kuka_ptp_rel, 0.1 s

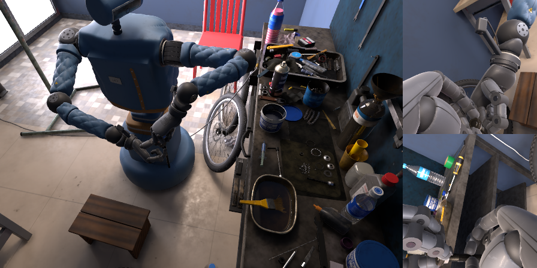R joints 83 -5 -91 71 -84 9 -93, 504 310 85, -42 90 4, 81 40 -44, 0, tips 16 37 107, 24 52 108, 6 45 63, -14 43 56. L joints 147 75 -125 118 105 -55 -5, 504 305 138, 0 1 -100, -72 69 0, 7, tips 16 -35 123, 25 -62 125, 6 -54 122, -13 -42 57. Torso joints 214. Camera 1057 563 876, -63 -13 -76, -20 98 0

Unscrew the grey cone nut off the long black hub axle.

R: PTP_REL {A1 0.15, A2 0.02, A3 -0.12, A4 0.06, A5 -0.10, A6 -0.09, A7 0.27}
L: PTP_REL {A1 -1.16, A2 0.11, A3 2.11, A4 2.76, A5 -7.09, A6 -2.49, A7 12.92}
L: GRIP(0.0)
L: SET_thumb({thumb_x -0.1, thumb_y 1.9, thumb_z 0.4})
L: SET_index({index_x 0.5, index_y -1.1, index_z 0.5})
L: SET_middle({middle_x 0.0, middle_y -1.3, middle_z 0.5})
